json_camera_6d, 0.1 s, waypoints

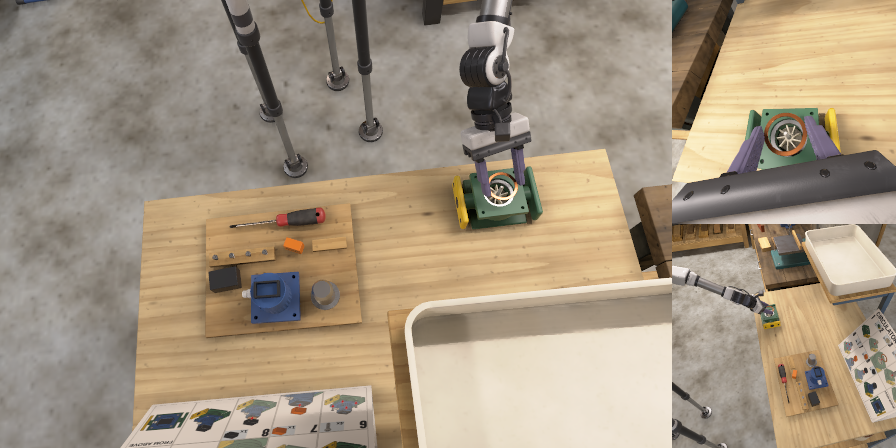R 317 -77 959, 29 85 43, -95 32 -1, 56. Base. Camera 995, -9 -33 -94
{"arm": {"position": [0.317, -0.077, 0.959], "rotation": [0.147, 0.407, -0.901, -0.947, 0.322, -0.009], "gripper": 0.056}, "base": [0.000, 0.000, 0.000]}

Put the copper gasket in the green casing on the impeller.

{"arm": {"position": [0.317, -0.074, 0.965], "rotation": [0.148, 0.407, -0.901, -0.947, 0.322, -0.010], "gripper": 0.046}, "base": [0.000, 0.000, 0.000]}
